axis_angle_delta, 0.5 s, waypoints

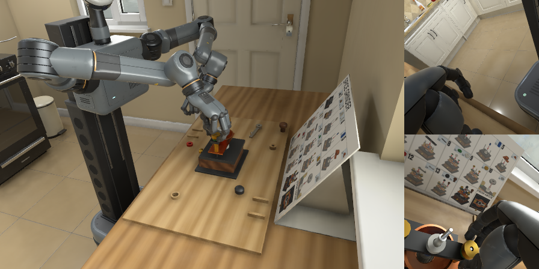R 610 -127 151, -1 0 -100, 99 -17 -1, 30, tips 16 24 123, 26 71 125, 6 70 125, -13 40 62. L 379 119 51, 0 1 -100, 33 94 1, 30, tips 17 -15 108, 27 -78 109, 6 -44 74, -13 -40 66. Base. Camera 1004 -777 610, -48 71 -52, 85 53 -7

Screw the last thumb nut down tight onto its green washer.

right position: 0.1 0.0 0.0; rotation: 0.95 -0.31 -0.02 0.2; gripper: 1.9; thumb: 0.1 0.5 0.0; index: -0.1 -0.5 0.0; middle: 0.0 -0.5 -0.1; ring: 0.0 0.0 0.4
left position: 0.0 0.0 0.0; gripper: 3.0; thumb: 0.0 0.1 0.0; index: 0.0 0.0 0.0; middle: 0.0 0.0 0.0; ring: 0.0 0.0 0.0
base: 0.0 0.0 0.0
